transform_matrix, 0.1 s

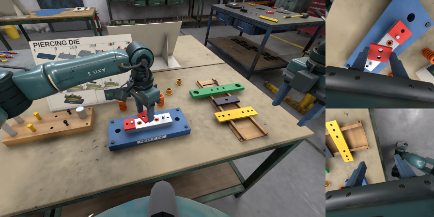R 388 -331 213, -1 0 -100, -96 -27 1, 68. L 479 61 111, -1 1 -100, 74 67 0, 50. Base. Head 0 43. Camera 112 0 480, 73 0 -68, 0 -100 0
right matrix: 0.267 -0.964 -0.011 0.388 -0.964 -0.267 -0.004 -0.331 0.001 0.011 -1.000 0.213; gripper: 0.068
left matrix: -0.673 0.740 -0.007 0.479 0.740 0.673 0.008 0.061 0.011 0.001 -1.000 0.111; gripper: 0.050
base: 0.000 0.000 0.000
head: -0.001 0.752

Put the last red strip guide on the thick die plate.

right matrix: 0.267 -0.964 -0.011 0.388 -0.964 -0.267 -0.003 -0.331 0.000 0.011 -1.000 0.213
left matrix: -0.443 0.897 -0.005 0.502 0.897 0.443 0.001 0.018 0.004 -0.004 -1.000 0.103; gripper: 0.040
